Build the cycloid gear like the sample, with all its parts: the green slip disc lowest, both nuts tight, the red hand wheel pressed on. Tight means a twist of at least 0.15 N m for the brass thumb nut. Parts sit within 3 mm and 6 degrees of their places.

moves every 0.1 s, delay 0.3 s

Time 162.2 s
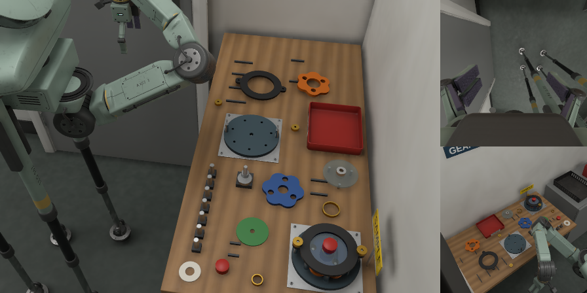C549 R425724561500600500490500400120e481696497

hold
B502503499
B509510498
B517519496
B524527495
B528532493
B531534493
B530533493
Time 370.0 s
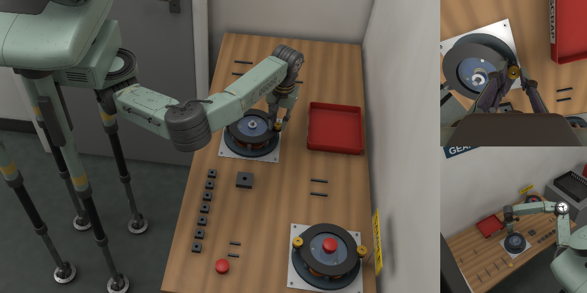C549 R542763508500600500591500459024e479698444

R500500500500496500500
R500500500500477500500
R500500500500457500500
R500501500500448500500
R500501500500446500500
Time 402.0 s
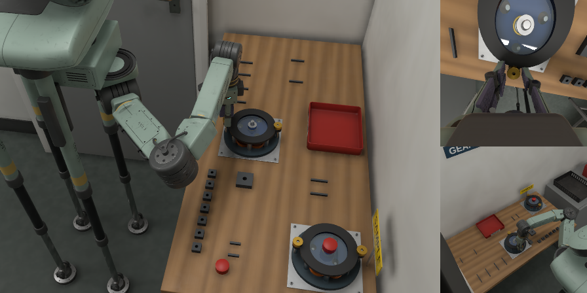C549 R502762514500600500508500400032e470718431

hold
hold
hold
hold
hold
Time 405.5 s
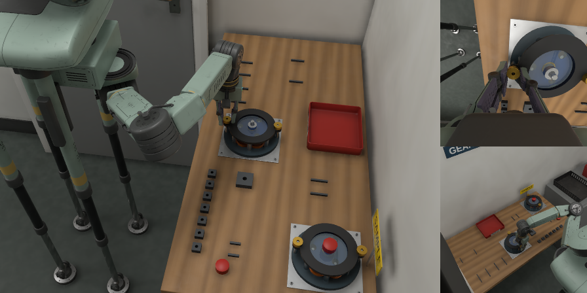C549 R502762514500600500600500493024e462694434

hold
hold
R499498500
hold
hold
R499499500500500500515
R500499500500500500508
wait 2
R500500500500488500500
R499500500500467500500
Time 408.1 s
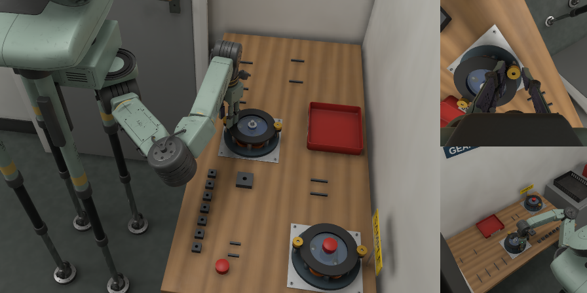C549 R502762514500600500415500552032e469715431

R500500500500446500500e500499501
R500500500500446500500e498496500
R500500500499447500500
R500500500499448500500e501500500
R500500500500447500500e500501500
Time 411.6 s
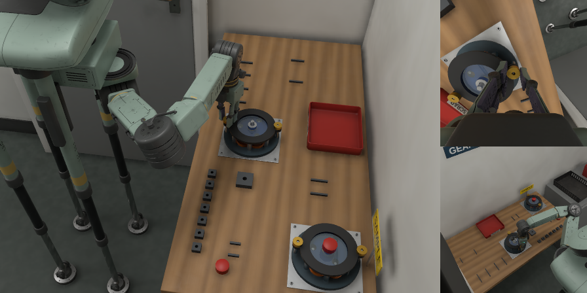C549 R502762514500600500424500565024e464700433

R500499500500553500500e499497501
R500499500500554500500e500500500
R500499500500553500500e499497500
R500499499500554500500e500500500
R500499499500554500500e501503499
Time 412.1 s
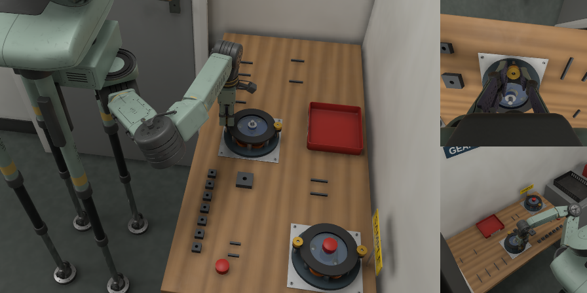C549 R502762514500600500515500599024e463700433

R500499500500554500500e501503499
R500499500500554500500
R500499500500554500500e491480504
R500499500500541500500
R500499500500519500500
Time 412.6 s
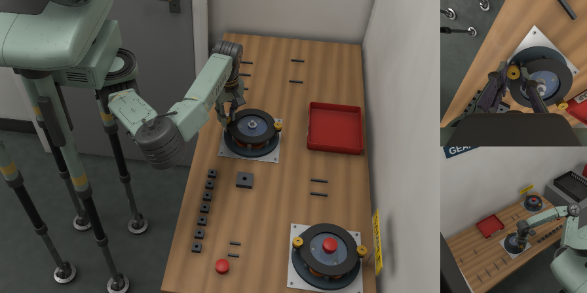C549 R502762514500600500592500539024e464700432

hold
hold
R500499500500500500514
R500500500500500500508
hold
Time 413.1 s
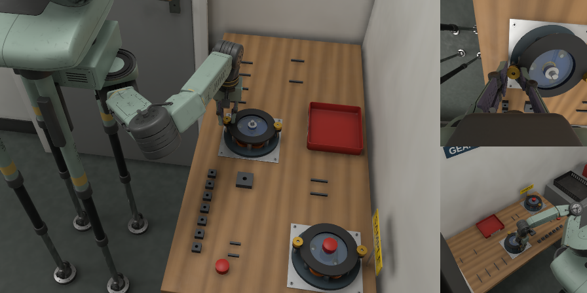C549 R502762514500600500600500492024e461694434

hold
R499500500500496500500
R499500500500477500500
R500500500500457500500
R500500500500449500500e510526494
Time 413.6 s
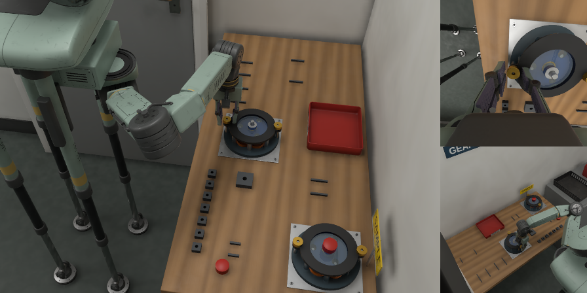C549 R502762514500600500600500493032e461694434

R501500500500447500500
R500501500500447500500
R500501500500445500500
R500500500500446500500e510524499
R500500500500446500500
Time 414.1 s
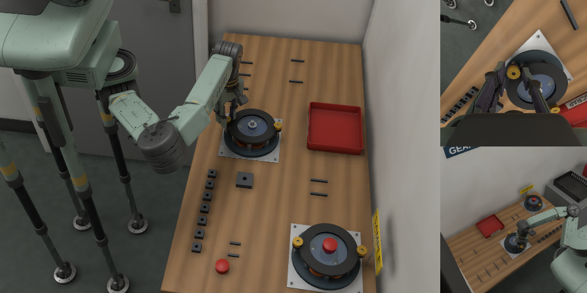C549 R502762514500600500565500576032e466706431

R500500500500446500500e505511501
R500500500499447500500e502501501
R500500500499447499500e502502501
R500500500500446500500e499499499
R500500500500446500500
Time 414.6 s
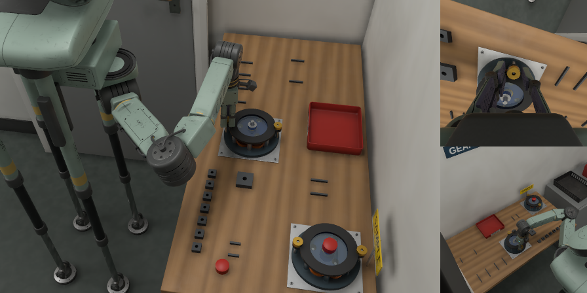C549 R502763514500600500479500598032e469715431

R500500500500447500500e499498500
R500500500500447500500
R500499500500448500500e500499501
R500500500500446500500e500499501
R500500500500447500500e500501500
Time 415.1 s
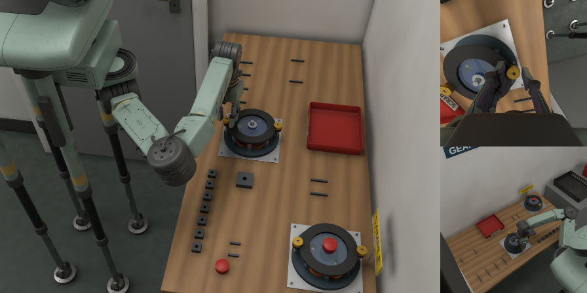C549 R502762514500600500403501525032e469716431

R500500500500446500500e500499501
R500500500499446500500e501499501
R500500500499447500500e499495500
R500500500500446500500
R500500500500447501500e499498499
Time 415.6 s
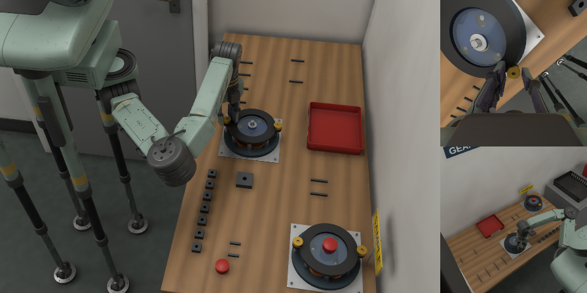C549 R502762514501600500428500431032e469715431

R500501500500451501500e500497501
R500500500500469500500
hold
hold
R500500500500500500483
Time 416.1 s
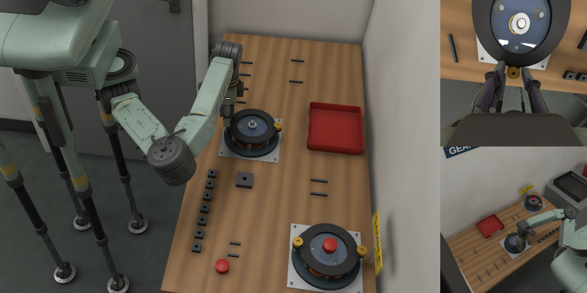C549 R502763514500600500507500400032e469716431

hold
hold
hold
hold
hold
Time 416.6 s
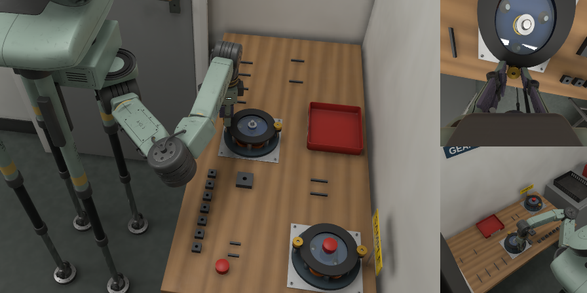C549 R502762514500600500508500400025e469716431

hold
hold
R500500500500504500500
R500500500500522500500
R500500500500542500500
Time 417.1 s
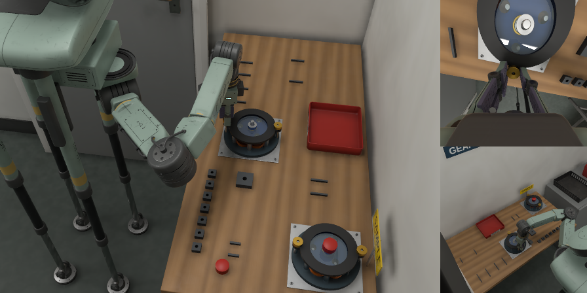C549 R502763514500600500508500400024e469716431

R500500500500552500500
R500500500500554500500
R500500500500554500500
R500500500500554500500
R500500500500553500500e494484503
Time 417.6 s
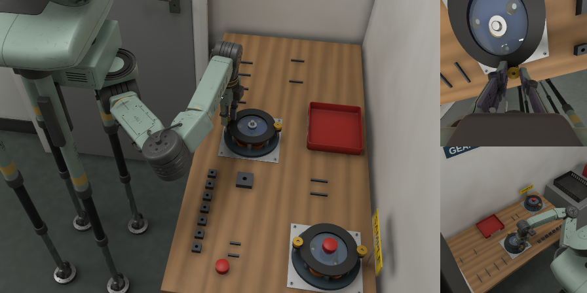C549 R502763514500600500447500415024e467710431

R500500500500553500500e497491502
R500500500500553500500e500499501
R500500500500554500500e500499501
R500500500500553500500e501500501
R500500500500554500500e500499500
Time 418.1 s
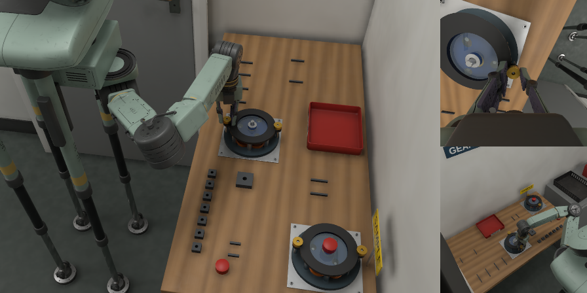C549 R502763514500600500401500510024e463700432

R500500499500553500500e501504499
R500500499500554500500e499499500
R500499499500554500500e501502500
R500499500500554500500e500498501
R500499499500554500500e500501500
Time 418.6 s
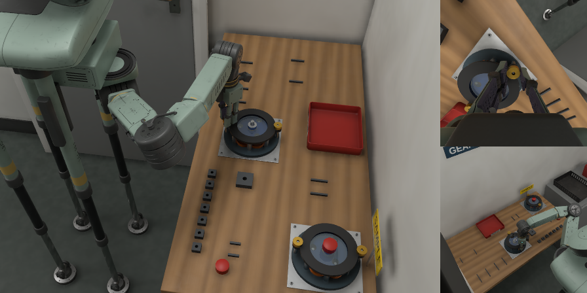C549 R502763514500600500455500589024e464700432

R500499499500554500500e498497501
R500499499500553500500e500501500
R500499500500553500500e499497500
R499499500500553500500e500500500
R499499500500554500500e498496500
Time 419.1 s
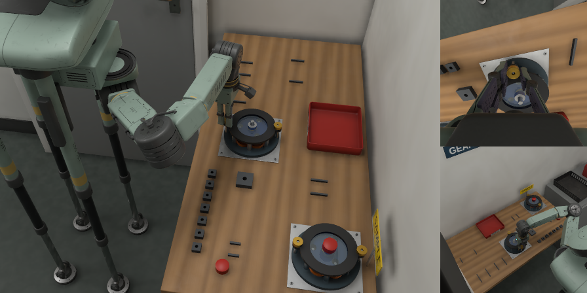C549 R502763514500600500545500590024e463700433

R499499500500552500500
R499499500500550500500
R499499500500531500500
R499499500500511500500e498497501
hold
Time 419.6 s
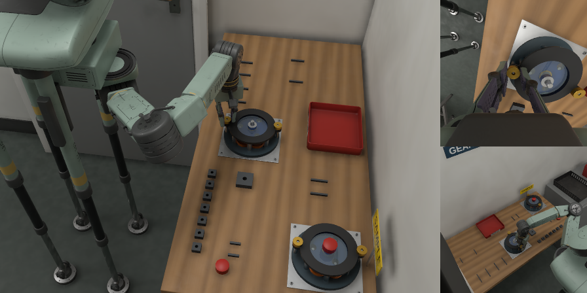C549 R502763514500600500600500502024e461693434

hold
R500499500500500500514
R499500500500500500508
hold
hold
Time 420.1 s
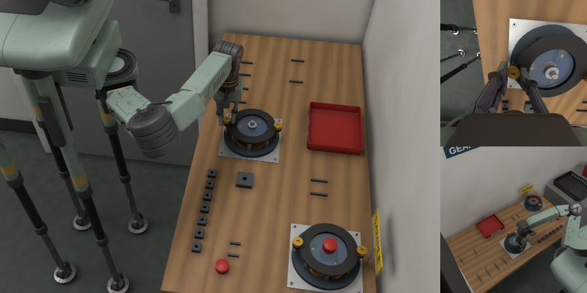C549 R502763514500600500600500492025e461693434

R501500500500496500500
R501500500500477500500
R500500500500457500500
R500500500500448500500
R500500500500447500500e510527494
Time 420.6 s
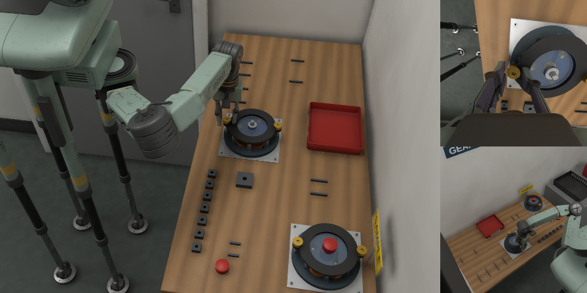C549 R502763514500600500600500499032e461693434

R500500500500447500500
R500501500500447500500
R500500500499446500500
R500500500499447500500e510522500
R500500500500447500500
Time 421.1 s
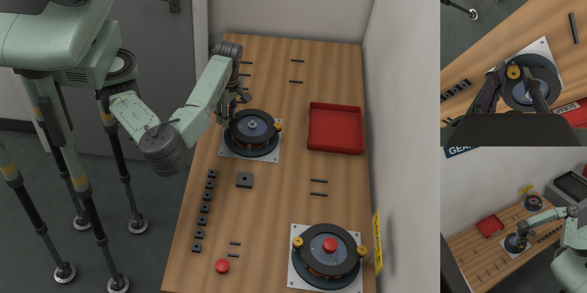C549 R502763514500600500557500582032e465706431

R500500500500447500500e503507501
R500500500500447500500e500500500
R500500500500447500500e498495500
R500500500500446500500
R500500500499446500500e501500500
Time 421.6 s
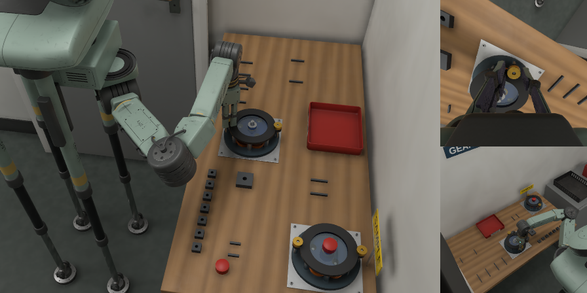C549 R502763514500600500460500592032e469715431

R500500500500447500500e499498500
R500500500500446500500e500501500
R500500500500447500500e499498500
R500500500500446500500
R500500500500447500500e499498500
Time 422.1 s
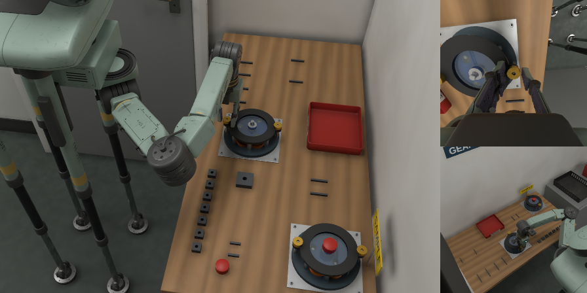C549 R502763514500600500400500505032e469716431

R500500500500448500500e500498501
R500500500499447500500e501498501
R500500500500447500500e500499501
R500500500500447500500e501504500
R500500500500451500500e500498501
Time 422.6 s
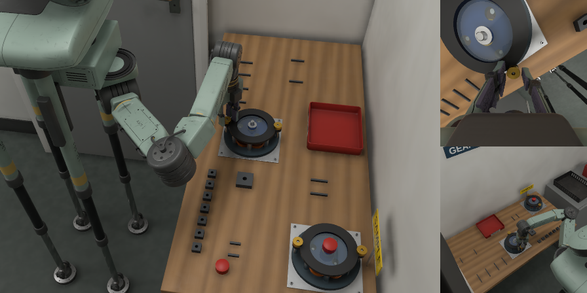C549 R502763514500600500435500424032e469715431

R500500500500469500500
R500500500500490500500
hold
R500500500500500500483
hold
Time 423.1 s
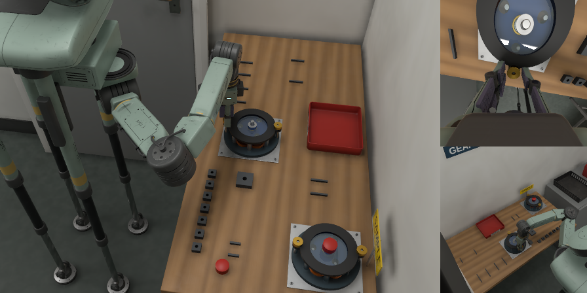C549 R502763514500600500508500400032e469715431

hold
hold
hold
hold
hold
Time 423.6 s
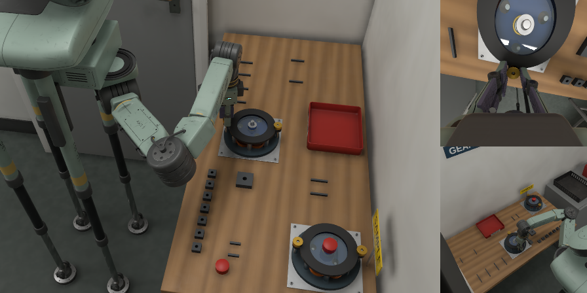C549 R502763514500600500508500400025e469715431

hold
R500500500500504500500
R500500500500522500500
R500500500500541500500e493479501
R500500500500550500500
